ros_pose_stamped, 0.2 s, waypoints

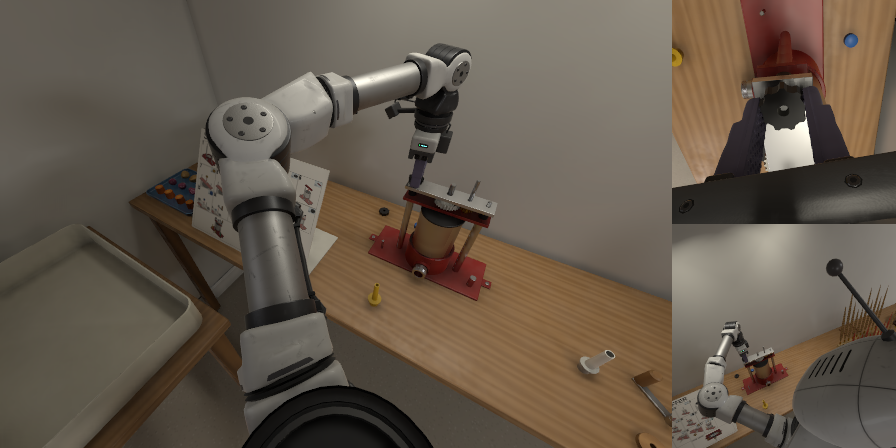R 771 -177 251, -1 0 -100, 92 -39 -1, 30. Base. Camera 251 1 615, 71 1 -70, 1 -100 0
pose: {position: {x: 0.7711, y: -0.1772, z: 0.2511}, orientation: {x: -0.833, y: -0.553, z: 0.003, w: 0.004}}
gripper: {position: 0.0296}
base: {forward: 0.0000, left: 0.0000, turn_left: 0.000}

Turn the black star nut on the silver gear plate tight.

gripper: {position: 0.0000}
base: {forward: 0.0000, left: -0.0002, turn_left: 0.000}
